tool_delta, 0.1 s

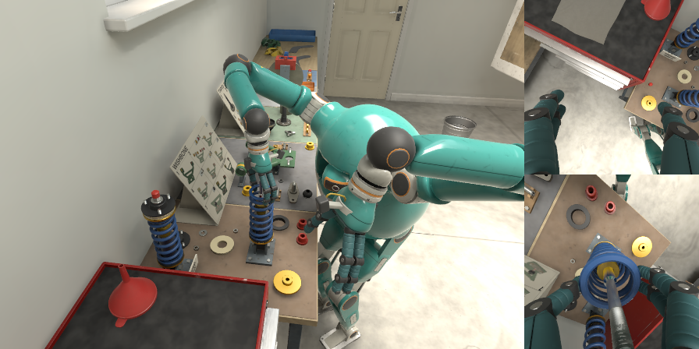R 0 628 776, 6 99 -10, 50 -11 -86, 68, tips 0 -45 145, 12 41 147, -12 40 147. L 122 483 414, -35 93 -10, -28 0 96, 126, tips 0 75 145, 12 -74 147, -12 -74 147. Base. Camera 895, 0 58 81, 100 0 0

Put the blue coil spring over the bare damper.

R501501499500500500504t500498500i500503500m500503500 L500500500500500500500 B500500500
